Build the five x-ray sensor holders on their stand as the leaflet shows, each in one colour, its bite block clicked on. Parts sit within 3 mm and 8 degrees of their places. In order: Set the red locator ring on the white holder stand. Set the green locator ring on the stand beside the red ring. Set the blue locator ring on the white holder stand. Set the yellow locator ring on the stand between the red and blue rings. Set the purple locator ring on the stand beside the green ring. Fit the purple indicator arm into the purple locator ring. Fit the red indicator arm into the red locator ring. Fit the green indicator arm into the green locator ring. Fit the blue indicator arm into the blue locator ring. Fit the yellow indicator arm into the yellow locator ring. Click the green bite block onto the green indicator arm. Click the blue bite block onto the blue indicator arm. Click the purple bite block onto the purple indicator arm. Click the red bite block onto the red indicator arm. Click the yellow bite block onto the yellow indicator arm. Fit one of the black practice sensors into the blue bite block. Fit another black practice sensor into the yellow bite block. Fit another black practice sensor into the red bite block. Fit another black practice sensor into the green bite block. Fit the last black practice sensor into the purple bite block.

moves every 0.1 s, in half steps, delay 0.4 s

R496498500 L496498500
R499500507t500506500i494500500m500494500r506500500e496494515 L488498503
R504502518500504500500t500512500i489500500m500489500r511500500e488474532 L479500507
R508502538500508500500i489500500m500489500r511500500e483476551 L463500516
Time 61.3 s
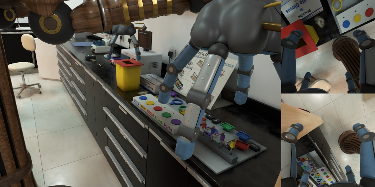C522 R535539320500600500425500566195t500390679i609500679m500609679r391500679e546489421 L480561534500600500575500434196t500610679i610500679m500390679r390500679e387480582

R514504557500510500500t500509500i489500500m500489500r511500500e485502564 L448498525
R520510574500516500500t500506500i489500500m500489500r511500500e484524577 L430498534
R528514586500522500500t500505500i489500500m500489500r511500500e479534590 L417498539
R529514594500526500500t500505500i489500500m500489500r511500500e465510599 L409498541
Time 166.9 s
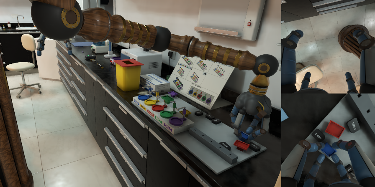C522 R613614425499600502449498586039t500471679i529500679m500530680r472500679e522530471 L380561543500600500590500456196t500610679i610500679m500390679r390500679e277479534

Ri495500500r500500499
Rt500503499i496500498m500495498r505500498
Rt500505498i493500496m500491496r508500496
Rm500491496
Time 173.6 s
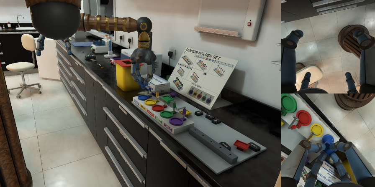C522 R508591506503600502449500586030t500475677i522499678m501525678r481498677e403517495 L380561543500600500590500456196t500610679i610500679m500390679r390500679e277478535

R504496498t500506497i488501493m499488494r510502494
R503492497t500499500i500502498m499499498r497502499
R500494496t500494502i509501501m499506501r488502501
Rt500493502i511502501m499508501r487502501
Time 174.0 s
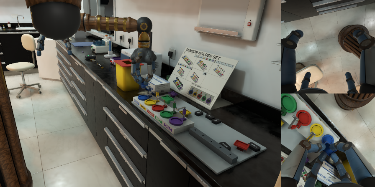C522 R508590507503600502449499586030t500475677i522498678m501524678r481498678e403517495 L380561544500600500590500456196t500610679i610500679m500390679r390500679e277479535

Rr488500502
Ri505500501m500504501r495500501
R501496497t500498500i503500500m500503500r497500500
R504486498r499500500
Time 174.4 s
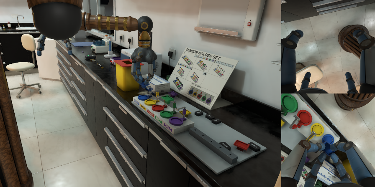C522 R509589506503600502449500586038t500470678i527500678m500528678r473500678e403516495 L380561544500600500590500456196t500610679i610500679m500390679r390500679e277478535

R506476499i501500500m500501500
R519476509
R538484520
R559502533501502502500e563506522
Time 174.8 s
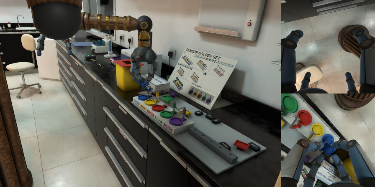C522 R509588507503600502449500586046t500467679i533500679m500533679r467500678e403515495 L380561544500600500590500456196t500610679i610500679m500390679r390500679e277478535

R576518543e581516525
R585530548501502502500
R586534549
R583538548503502501500
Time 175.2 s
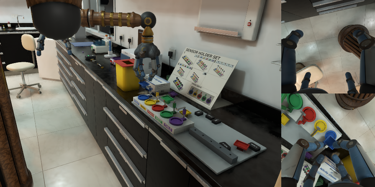C522 R516585511503600502450500586047t500467679i533500679m500533679r467500678e412514498 L380561544500600500590500456196t500610679i610500679m500390679r390500679e277479535

R583540548503502501500
R580542547503502501500
R577542545
R565536537504500500500
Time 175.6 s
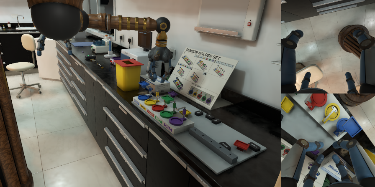C522 R535593523501600501451499587047t500467679i533500679m500533679r467500678e432517503 L380561544500600500590500456196t500610679i610500679m500390679r390500679e277479534

R550528528
R531518517
R517512510
R508506503502500499500
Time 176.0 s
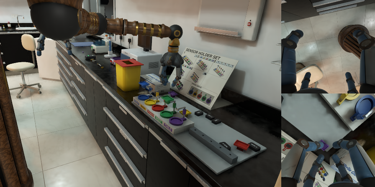C522 R553602534499600501451498587047t500467679i533500679m500533679r467500678e452520503 L380561544500600500590500456196t500610679i610500679m500390679r390500679e277479534

hold
hold
hold
R499506492
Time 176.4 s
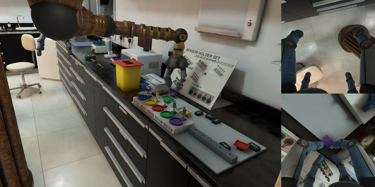C522 R556605536499600502451498587047t500467679i533500679m500533679r467500678e458522502 L380561544500600500590500456196t500610679i610500679m500390679r390500679e277479534

R496514486500502500500
R494524483
R496532482500502500500
R499530487500502500500
R500524496
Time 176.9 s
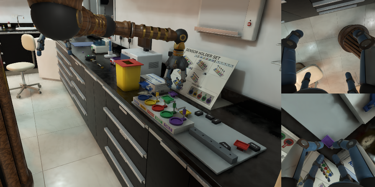C522 R556606535499600502452498588047t500467679i533500679m500533679r467500678e457523502 L380561544500600500590500456196t500610679i610500679m500390679r390500679e277479534

R499516498
R499510498t500503500i498500500m500498500r502500500
R501504497t500505500i495500500m500496500r504500500
R501502497m500495500
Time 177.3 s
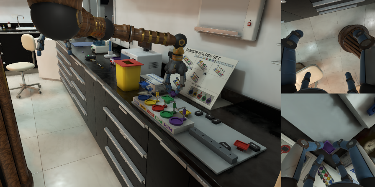C522 R555613533499600502453498588047t500467679i533500679m500533679r467500678e457526502 L380561544500600500590500456196t500610679i610500679m500390679r390500679e277479534

Rt500499500i495500500m500495500r504500500
Ri495500500m501500500r504500500
Ri495500500m500501500r504500500
Ri495500500r504500501
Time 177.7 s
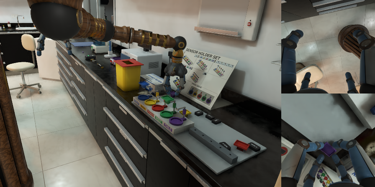C522 R555615533499600502453498588041t500470679i530500679m500530679r470500678e457527502 L380561544500600500590500456196t500610679i610500679m500390679r390500679e277479534

Ri495500500r504500500
Ri500500499r505500500
Ri498500499m500499500r501500499
Rt500506498i491500496m500492497r508500496
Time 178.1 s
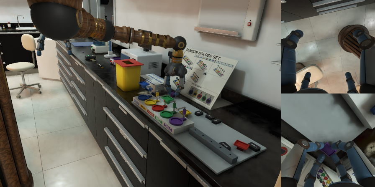C522 R555615533499600502453498588043t500468679i525500679m500530679r474500679e457527502 L380561544500600500590500456196t500610679i610500679m500390679r390500679e277479534

hold
Rt500505498
R500500496m500494498r506500498
Rt500502499i493500497m500494498r506500498
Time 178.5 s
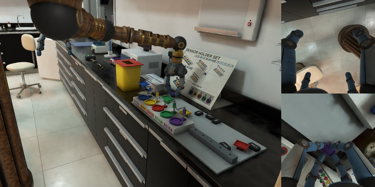C522 R555615533499600502453498588041t500469679i524500679m500530679r476500679e457527502 L380561544500600500590500456196t500610679i610500679m500390679r390500679e277479534

R503498497t500503499i492500496m501493497r507500497
R502490495i491500496m501492496r508500496e504504498
R500478489t500503499i490501495m501492496r510501495
R496468471t500503498i489501494m500491495r511501494
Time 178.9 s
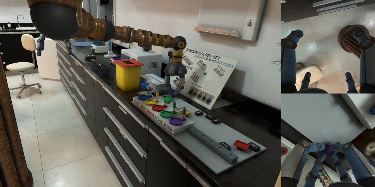C522 R555614533499600502453498588032t500474677i520500678m499526678r479499678e457527502 L380561544500600500590500456196t500610679i610500679m500390679r390500679e277479534

R493464450t500504498i488501493m500490495r512501494
R491462430
R490460415500500500500t500506497i485501492m501488493r514502492
R492462407t500507497m501486493r515502492
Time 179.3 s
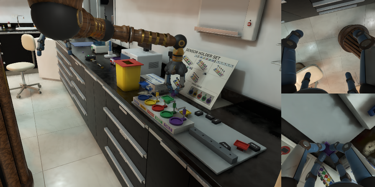C522 R555610530499600502453498588030t500475677i520499678m500525677r479499678e455525502 L380561544500600500590500456196t500610679i610500679m500390679r390500679e277479534

R493464405499498498500t500507496i483501490m501485492r516502490e483496501
R490464404t500508496i482501490m501484492r518502490e483496501
R488464405m501484491e494496501
R490462404e498494501
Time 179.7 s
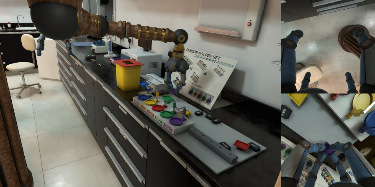C522 R552601510500600503453497588030t500475677i520499678m499525677r479498678e449521503 L380561544500600500590500456196t500610679i610500679m500390679r390500679e277479534

R492464403497498499500e503490501
R492464403e507488501
R490466404e513492501
R489466402497498499500
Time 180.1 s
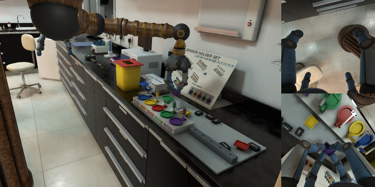C522 R550594492501600503452498588030t500475676i520499678m500525677r479499678e446519503 L380561544500600500590500456196t500610679i610500679m500390679r390500679e277479534

R492466403
R493468405
R491472410
R493480424498500501500
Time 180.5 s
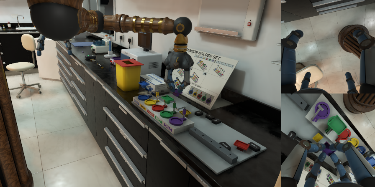C522 R547586471503600503451499587030t500475676i520499678m500525677r479499678e448517503 L380561544500600500590500456196t500610679i610500679m500390679r390500679e277479534

R495486441
R497492460t500506497i484501491m500487493r515501492
R498496477t500504498i487501493m500490495r512501494
R501500487
